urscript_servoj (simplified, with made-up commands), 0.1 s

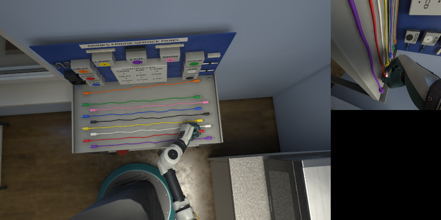R joints -20 18 99 -47 -61 23, 302 -474 12, -18 -77 -61, 97 -24 2, 0, tips 15 38 124, 16 60 126, 6 44 71, -10 40 63, -21 39 56. Torso joints 440. Base. Camera 236 -290 1270, 17 -6 -98, -32 -95 0
servoj([-0.3508, 0.3157, 1.7240, -0.8157, -1.0560, 0.4067])
rq_move(255)
set_thumb([0.015, 0.038, 0.124])
set_index([0.016, 0.060, 0.126])
set_middle([0.006, 0.044, 0.071])
set_ring([-0.010, 0.040, 0.063])
set_little([-0.021, 0.039, 0.056])
set_torso([0.440])
set_base([0.000, 0.000, 0.0000])

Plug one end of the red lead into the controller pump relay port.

servoj([-0.3534, 0.3156, 1.7312, -0.8003, -1.0648, 0.3963])
set_thumb([0.017, 0.062, 0.114])
set_index([0.020, 0.032, 0.113])
set_middle([0.006, 0.044, 0.068])
set_ring([-0.010, 0.040, 0.060])
set_little([-0.020, 0.040, 0.055])
